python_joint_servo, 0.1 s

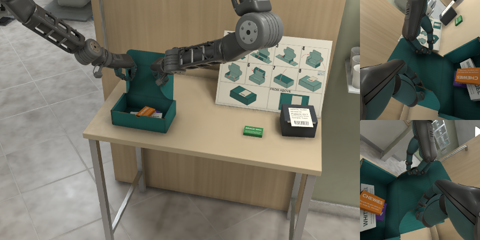R joints -32 35 -61 106 -75 -26 50, 95 -26 959, 40 2 -92, 42 89 20, 0, tips 15 44 121, 20 57 125, 5 57 124, -13 56 122. L joints -62 19 -25 105 42 14 -76, 74 116 956, 38 10 -92, -68 71 -20, 0, tips 14 -43 122, 21 -56 125, 4 -58 125, -12 -60 123. Torso joints 688. Base. Camera -1166 -656 1807, 74 33 -59, 40 -92 -1
right.servo_j([-0.550, 0.615, -1.062, 1.843, -1.305, -0.454, 0.881])
right.gripper.move(0.000)
right.move_thumb(0.015, 0.044, 0.121)
right.move_index(0.020, 0.057, 0.125)
right.move_middle(0.005, 0.057, 0.124)
right.move_ring(-0.013, 0.056, 0.122)
left.servo_j([-1.081, 0.324, -0.432, 1.840, 0.735, 0.248, -1.330])
left.gripper.move(0.000)
left.move_thumb(0.014, -0.043, 0.122)
left.move_index(0.021, -0.056, 0.125)
left.move_middle(0.004, -0.058, 0.125)
left.move_ring(-0.012, -0.060, 0.123)
torso.move(0.688)
base.move(0.000, 0.000, 0.000)

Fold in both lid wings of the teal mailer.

right.servo_j([-0.336, 0.739, -1.240, 1.908, -0.855, -0.414, 0.462])
right.gripper.move(0.003)
right.move_thumb(0.014, 0.041, 0.121)
right.move_index(0.019, 0.060, 0.125)
right.move_middle(0.004, 0.060, 0.124)
right.move_ring(-0.013, 0.060, 0.122)
left.servo_j([-1.068, 0.430, -0.421, 1.910, 0.697, 0.047, -1.380])
left.gripper.move(0.003)
left.move_thumb(0.013, -0.041, 0.122)
left.move_index(0.021, -0.059, 0.125)
left.move_middle(0.004, -0.061, 0.125)
left.move_ring(-0.011, -0.064, 0.123)
